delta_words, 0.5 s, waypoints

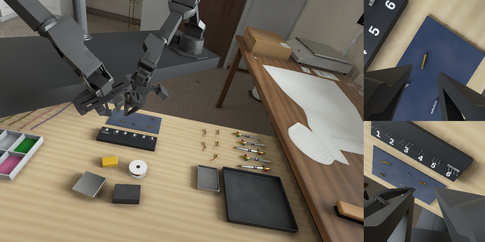R -124 419 508, 15 89 43, -75 38 -54, 22. L -100 504 623, -26 96 -7, -25 0 97, 28. Camera 558, 13 63 77, 98 -21 0

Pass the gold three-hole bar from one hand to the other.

R up 1 away 1 tipaway 0 L down 38 near 1 tipaway 0 close 13
